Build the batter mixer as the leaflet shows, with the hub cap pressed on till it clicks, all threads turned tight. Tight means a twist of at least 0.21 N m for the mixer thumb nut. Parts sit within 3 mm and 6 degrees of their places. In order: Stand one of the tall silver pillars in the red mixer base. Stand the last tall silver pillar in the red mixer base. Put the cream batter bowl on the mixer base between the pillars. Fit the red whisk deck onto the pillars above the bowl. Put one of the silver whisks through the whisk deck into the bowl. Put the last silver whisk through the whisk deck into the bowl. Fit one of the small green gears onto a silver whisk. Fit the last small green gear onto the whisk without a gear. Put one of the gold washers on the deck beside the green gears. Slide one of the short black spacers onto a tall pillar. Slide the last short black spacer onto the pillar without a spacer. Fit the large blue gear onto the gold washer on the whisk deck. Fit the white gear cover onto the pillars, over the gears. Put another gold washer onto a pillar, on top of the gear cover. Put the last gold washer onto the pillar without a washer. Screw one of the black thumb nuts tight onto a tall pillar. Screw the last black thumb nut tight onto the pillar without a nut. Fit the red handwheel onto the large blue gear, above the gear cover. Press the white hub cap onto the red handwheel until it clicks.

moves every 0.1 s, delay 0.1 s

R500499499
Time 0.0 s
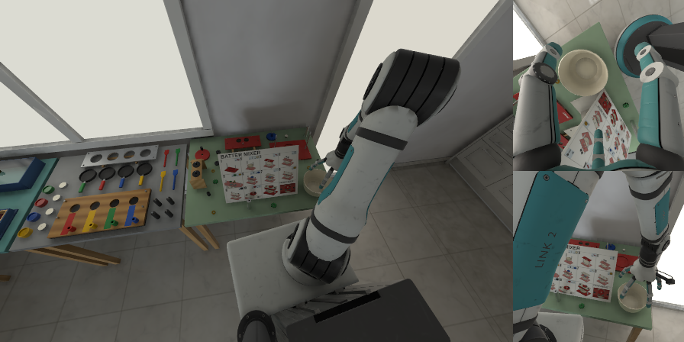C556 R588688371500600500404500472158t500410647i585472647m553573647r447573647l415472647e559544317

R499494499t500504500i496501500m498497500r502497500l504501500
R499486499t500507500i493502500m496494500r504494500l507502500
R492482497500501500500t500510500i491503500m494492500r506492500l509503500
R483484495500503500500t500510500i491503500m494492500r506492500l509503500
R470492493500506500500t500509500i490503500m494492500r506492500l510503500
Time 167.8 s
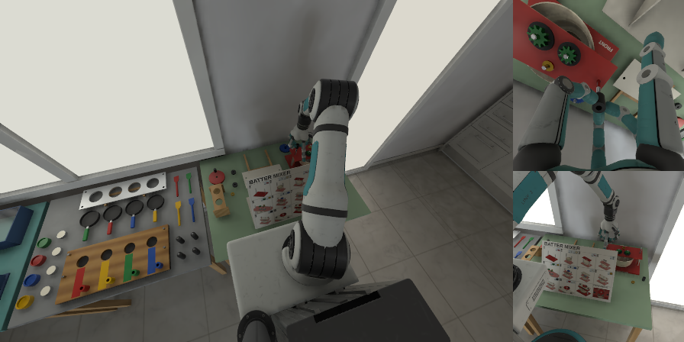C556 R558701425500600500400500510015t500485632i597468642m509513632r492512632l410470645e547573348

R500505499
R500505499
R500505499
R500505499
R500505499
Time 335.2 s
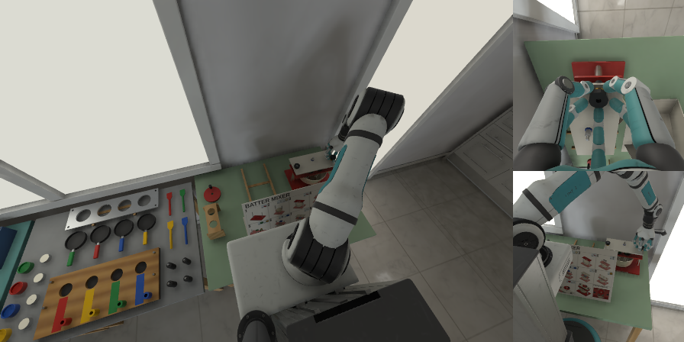C556 R607704409500600500438500422038t500474647i525491647m516522647r484522647l475492647e571575341

hold
hold
R499499499500501500500t500502500i498501500m499498500r501498500l501500500
R499499499500506500500t500506500i495502500m497496500r503495500l505501500
R499499499500523500500i495502500m497496500
R500498499500542500500t500503500i494502500m496496500r503495500l505502500
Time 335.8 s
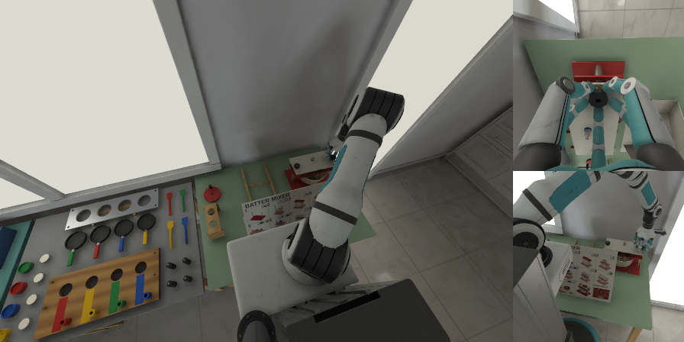C556 R607704409500600500432500426032t500477647i523492647m515520647r486519647l477492647e571575341

R499499498500552500500t500499499i499501499m496495500r503496500l505502500
R499499498500553500500t500504498i495503497m498497498r503497498l504501498
R499499498500553500500t500508496i490504494m495494495r505493495l509502495
R500499499500554500500t500512495i486505493m492491493r507489493l514503492
R499498499500554500500i486504493r507489493l515502492
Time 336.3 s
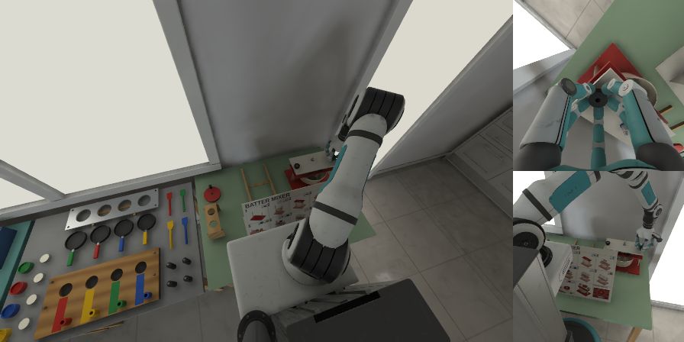C556 R607704409500600500401500511026t500479646i520494646m513516646r488517647l479494647e571575340

R499498498500553500500m492491494
R499498498500553500500i487502494r508489493
R499498498500554500500
R499498498500554500500
R499498498500553500500
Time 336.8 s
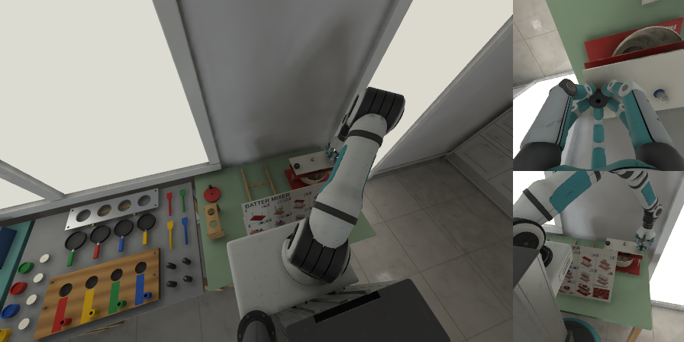C556 R607704409500600500454500589025t500479646i520494646m512516646r488516646l479494646e571575340

R499498498500553500500i487501494l515500492
R499498498500554500500
R499498498500554500500
R499498498500553500500
R499498498500553500500
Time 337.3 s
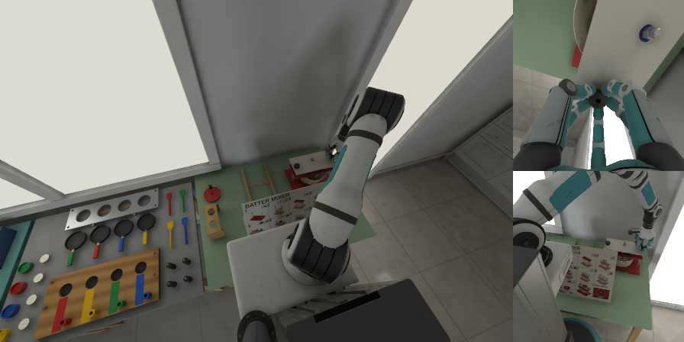C556 R607704409500600500548500587025t500479646i520494646m512516646r488516646l479494646e571575340

R499498498500554500500t500510495m492492494l516500492
R498498498500554500500
R498497498500553500500
R498497498500553500500
R498498498500553500500
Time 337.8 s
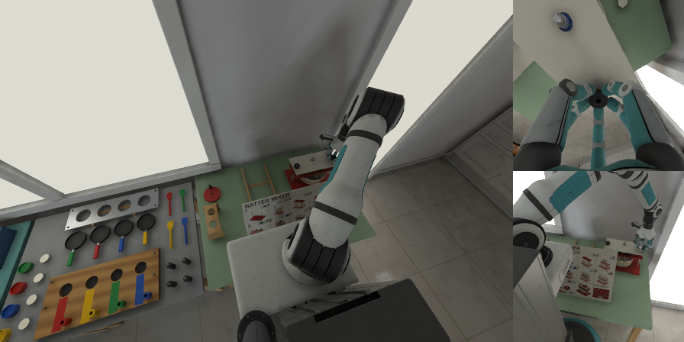C556 R607705409500600500600500509025t500479646i520494646m512517646r488517646l479494646e571575340

R498497498500554500500i486500494m491492494r507489493
R498497498500554500500
R498497498500553500500
R498497499500553500500
R498497499500554500500
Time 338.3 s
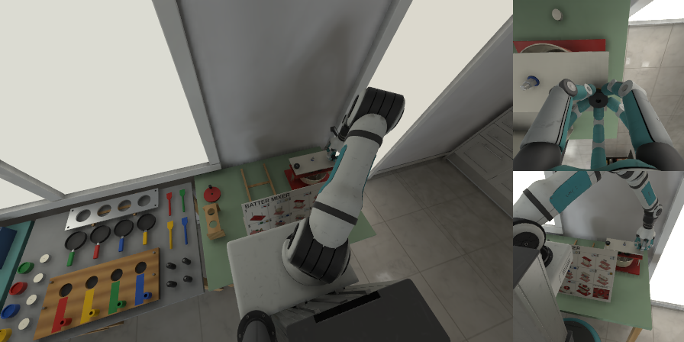C556 R607705409500600500563500422025t500479646i520494647m512516646r489516646l480494646e571575340

R499497499500554500500
R499497499500553500500
R499497499500550500500i486500493m491493495
R499497499500532500500
R499497499500512500500
